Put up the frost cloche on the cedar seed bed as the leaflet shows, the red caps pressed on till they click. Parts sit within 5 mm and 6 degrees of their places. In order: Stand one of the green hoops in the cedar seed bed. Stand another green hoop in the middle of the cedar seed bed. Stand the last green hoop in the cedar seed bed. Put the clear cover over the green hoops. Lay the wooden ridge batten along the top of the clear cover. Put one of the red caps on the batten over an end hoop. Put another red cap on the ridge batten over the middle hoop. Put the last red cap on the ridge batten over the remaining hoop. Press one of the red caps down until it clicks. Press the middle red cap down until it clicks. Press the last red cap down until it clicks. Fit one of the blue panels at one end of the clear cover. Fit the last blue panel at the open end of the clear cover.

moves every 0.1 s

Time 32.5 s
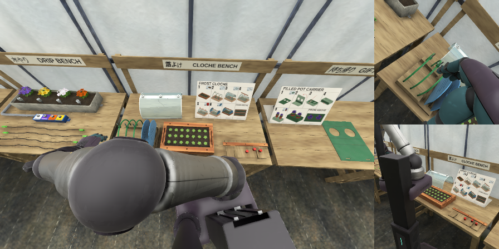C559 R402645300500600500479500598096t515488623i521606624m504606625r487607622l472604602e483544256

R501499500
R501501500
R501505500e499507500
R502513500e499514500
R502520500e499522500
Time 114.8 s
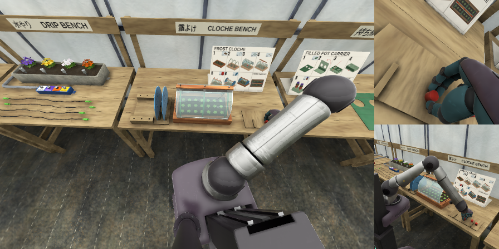C560 R633691368499600500505500600014t515532624i524562625m506560625r490540563l479539556e592568312

Rr500501497l500501498
hold
Rl500501498
R499494499t500506498r499501498
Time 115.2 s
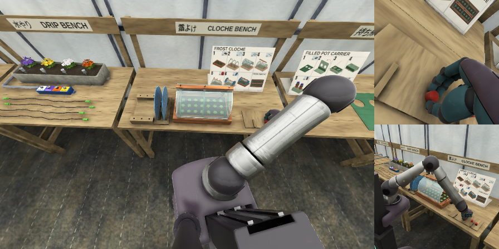C560 R633691368499600500505500600014t515532624i523562625m506560625r491540560l479540554e592568312

R498485499l500501498
R492471500t500507498i500497499m500496499
R481457502r500501499e471467499
R468448505r500501499
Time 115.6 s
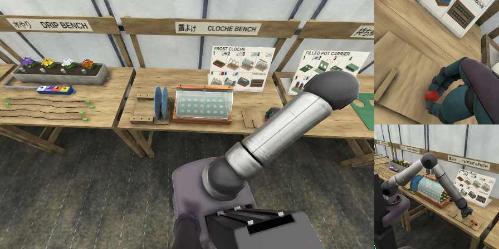C560 R631684369500600500505500600013t515532624i523561625m506560625r490541558l478541553e588563311

R456446507m500496498
R447448509r500501499l500500499
R443451509t500508498i500497499m500496498r500501499
R440453510r500501498
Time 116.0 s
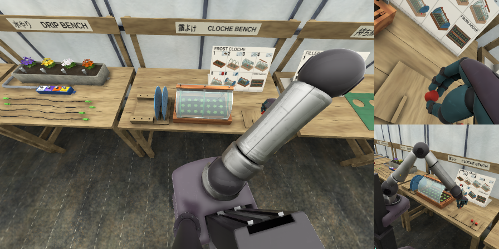C560 R616667372500600501505499600013t515532624i524561625m506559625r490542557l478541552e573548309

R438455510
R437457510499500500500
R436459511
R435461511
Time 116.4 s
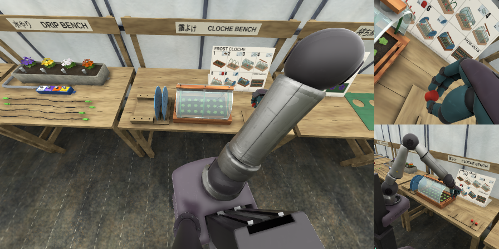C560 R596653375500600500505500600012t515533624i524561625m506559625r490543556l478541551e556538303

R434463512
R434465512
R433466513
R432468513
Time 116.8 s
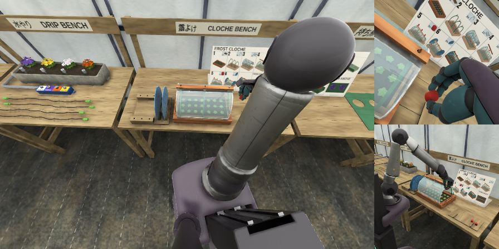C560 R574641380500600500505500600012t515533624i524561625m506559625r490543556l478541551e542532295

R431470513
R431473513500500500500
R430475514
R429478515
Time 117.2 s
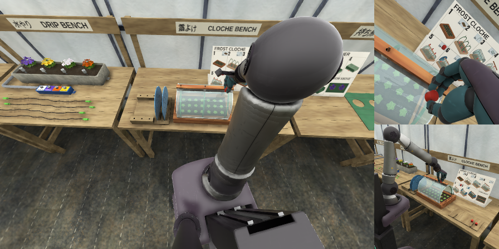C560 R552632384500600499504501600012t515533624i524561625m506559625r490543556l478541551e532529288

R428481516
R427486516
R426490516t502507498l500501499
R426496516
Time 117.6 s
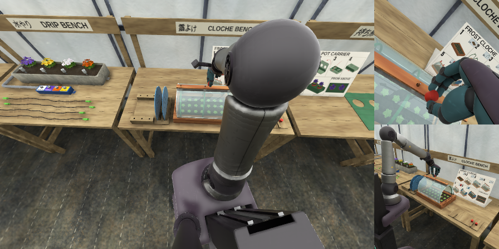C560 R528627390501600499504501600012t515533624i524561625m506559625r490543556l478542551e525529287

R426501516
R428506516
R431511515e458513516
R441513512e460514515
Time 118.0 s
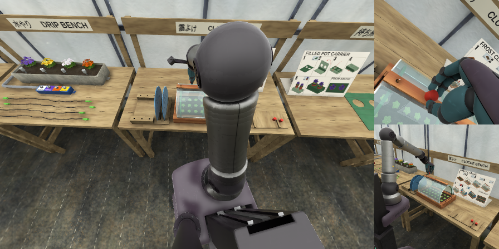C560 R505629395501600499504501600012t516533624i524561625m506559625r490543556l478542550e514532292

R454513509e467513512
R471510506e479509509
R486506503e489505506
Re496502503
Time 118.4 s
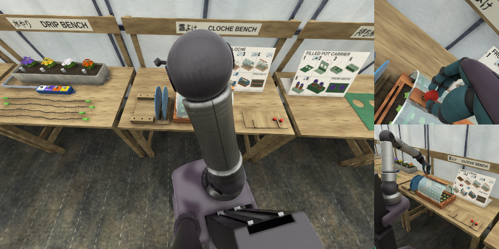C560 R492632398500600499505501600012t516533624i524561625m506559625r490543556l478542550e505535295

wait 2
R501499499
hold
R502501500
R504504500t500507498i499496499
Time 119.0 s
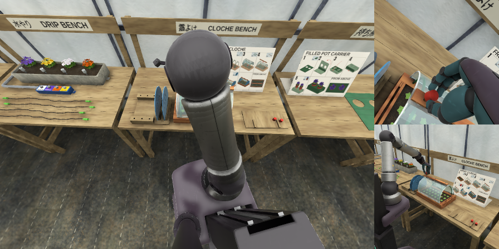C560 R492633398500600500505500600012t516533624i524561625m506559625r490543556l478542550e505535295

R504506500
R503507499
R502508499
R501508499
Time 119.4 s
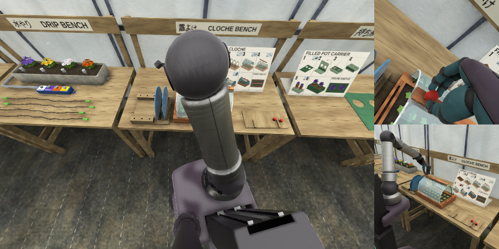C560 R492635398500600500505500600012t516533624i524561625m506559625r490543556l478542550e505536296

R501506499
hold
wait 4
R502499499
R503499499
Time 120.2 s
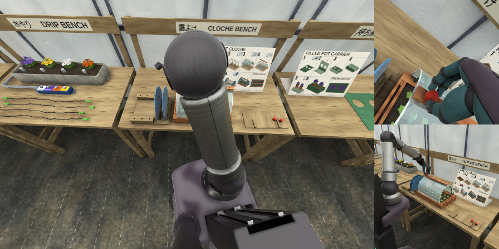C560 R492637398500600499505501600012t516533624i524561625m506559625r490543556l478542550e504536297

hold
hold
hold
hold
R501501500
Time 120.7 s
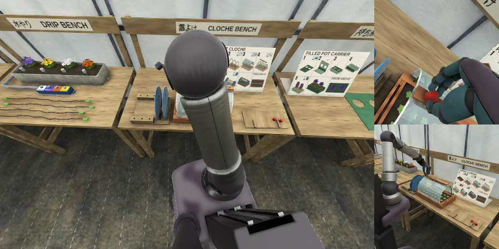C560 R493637398500600499505500600012t516533624i524561625m506559625r490543556l478542550e504536297

R500503500t500506499i499497500m500497499
Rt500502500i500499500m500499500
Rt500499500i500501500m500501500
Rt500497500i500504500m500504500
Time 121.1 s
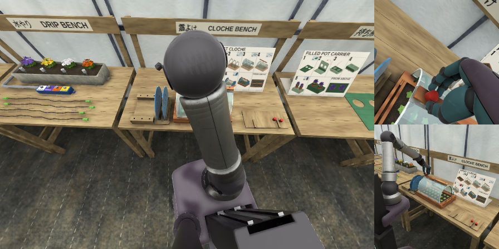C560 R492637398500600500505500600014t515531624i524562625m506559625r490543556l478542550e504537298

Rt500495500i500506500m500506500
Rt500493500i500507500m500510500r500498504l501498503
Rt500495500r500499504l501497505
Rr500498507l501498506
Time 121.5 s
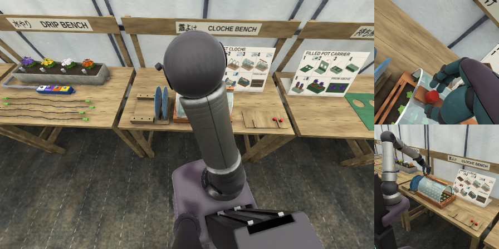C560 R492638398500600499505501600029t515525624i524569625m506569625r490542559l478540554e504537298

hold
Rr500500504l500500504
Rr500500502l500499502
Rr500500502l500500502
hold
Rr500500502l501500501
hold
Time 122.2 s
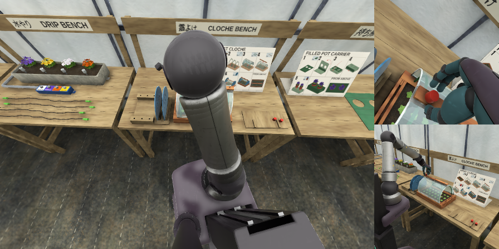C560 R492638398500600499505500600030t515524624i524569625m506570625r490541566l479539559e504537298

hold
R504491499
R509484498
R524477495
R541476490
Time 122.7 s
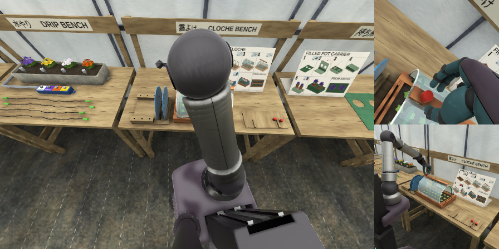C560 R495634398500600500505500600030t515524624i524569625m506570625r490541566l479539560e507535296

R556477486
R566481482
R570486480
R572491479
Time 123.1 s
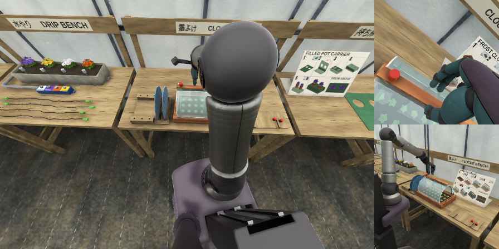C560 R514627393500600500505500600030t515524624i524569625m506570625r490541566l479539560e519530289

R572497479
R572503479
R572509479
R571514480
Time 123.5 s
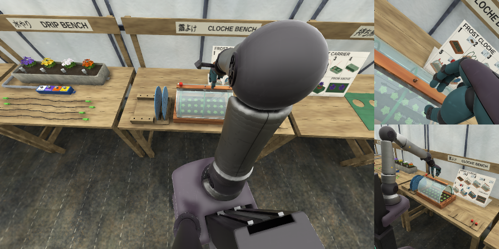C560 R537628387500600500505500600030t515524624i524569625m506570625r490541566l479539560e528529285

R571518481
R570523482
R569526483
R568529484
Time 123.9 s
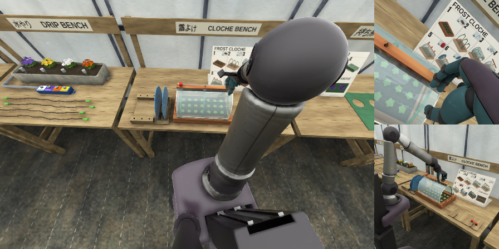C560 R559634381500600499505501600030t515524624i524569625m506570625r490541566l479539560e535529289

R568531486
R567532487
R567533489e539516529
R566534490
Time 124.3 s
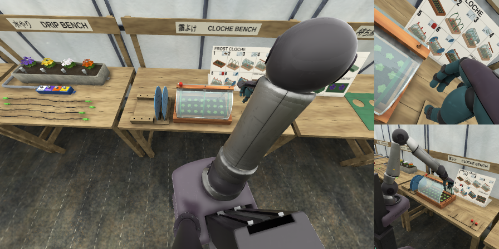C560 R581645377500600499505501600030t515524624i524569625m506570625r490541566l479539560e546533297

R566535492
R565536492
R565536493501500500500
R565536494
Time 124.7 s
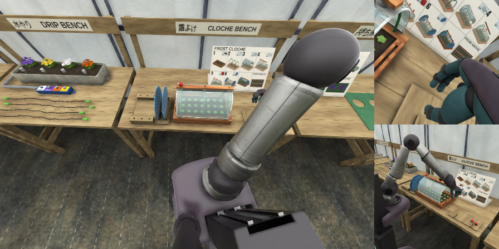C560 R602657375500600499505501600030t515524624i524569625m506570625r490541566l479539560e561541306

R565535496
R565535496
R565535497
R565535498e542545517
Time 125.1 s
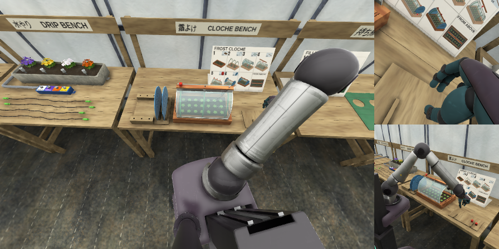C560 R624668374499600500505500600030t515524624i524569625m506570625r490541566l479539560e576553312

R562534499
R558533500
R546528500
R533521500
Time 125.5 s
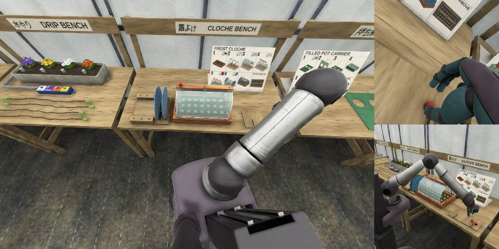C560 R643679374499600500505500600030t515524624i524569625m506570625r490541566l479539560e588568316

R518512500
hold
hold
hold
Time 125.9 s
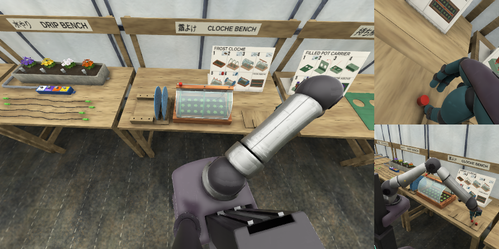C560 R648683374500600500505500600030t515524624i524569625m506570625r490541566l479539560e592572317

hold
hold
R499499499
R498499499
hold
R498499499
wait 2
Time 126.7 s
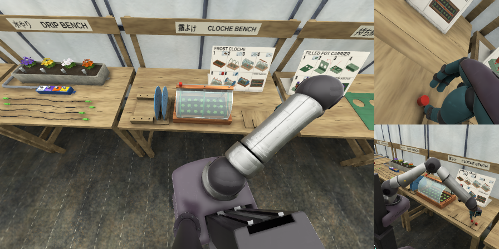C560 R647683374500600500505500600030t515524624i524569625m506570625r490541566l479539560e591572317

R499508499
R499518499t500501500
R500524499t500505499i499498500m500498500r500500499l500500499
R500523499t500501500i499500500m500501500r500499500l499500500
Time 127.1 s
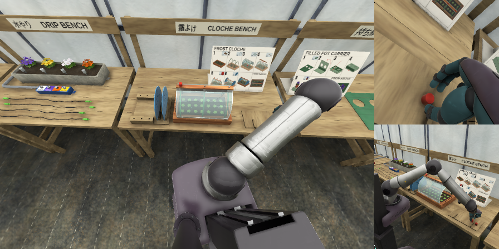C560 R647688374500600500505500600027t515526624i524569625m506569625r490541566l479539559e593575317

R500515499t500504500i500498500m500498500r500500499l500500499
Rt500498500i500501500m500501500r500500501l500500501
R499502499t500503500i500498500m500498500r500500499l501500500
Rt500503500i500496500m500496500r500500501
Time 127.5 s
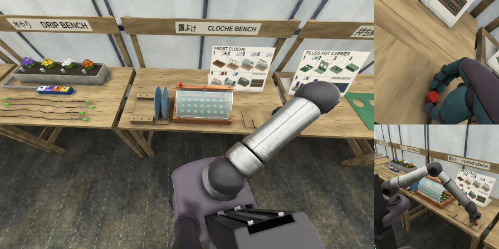C560 R647691374500600500505500600025t515528624i523568625m506568625r490540566l479539560e595578317

hold
R499499499t500503500i500496500m500496500
Rt500503500i500496500m500496500
Rt500503500i500496500m500496500
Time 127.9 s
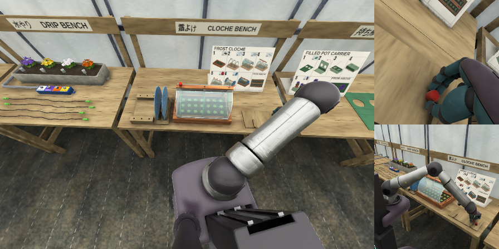C560 R647691374500600500505500600016t515531624i524563625m506563625r490540566l479539559e595578317

Rt500503500i500495500m500496500
Rt500499500i500501500m500496500
Ri500501500m500495500
Rt500503499i500498499m500500499r500500499
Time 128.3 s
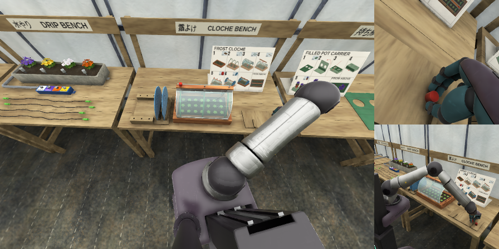C560 R647691374500600500505500600016t515530625i524562626m506559626r490540566l479539559e595578317

Rt500509498i499495499m500499499r500500498l500500498
Rt500508498m500501499r500500497
Rt500505499i500497500m500499500r500500497l500500497
Rt501505499i500496499r500500497
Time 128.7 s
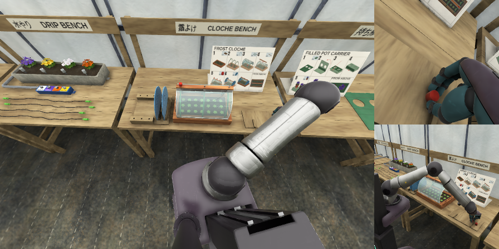C560 R647691374500600500505500600013t515532624i524561626m507561625r490540563l479539557e595578317

Rm500497499r500500497l500501498
Rt501506499r500500497l500501498
hold
Rr500501498l500501498
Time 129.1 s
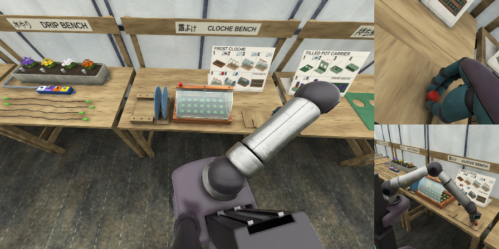C560 R647691374500600500505500600013t515532625i524560625m507560625r490540560l478540555e595578317

R498495499
R496487499
R487477500r499501499
R474468502
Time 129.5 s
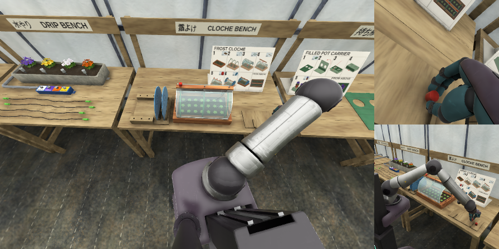C560 R645687374500600500505500600013t515532625i524561626m507560625r490542559l478541553e593575317

R460462503
R450458504e463454497
R446456504
R444455505t502507498i499496499l501500499
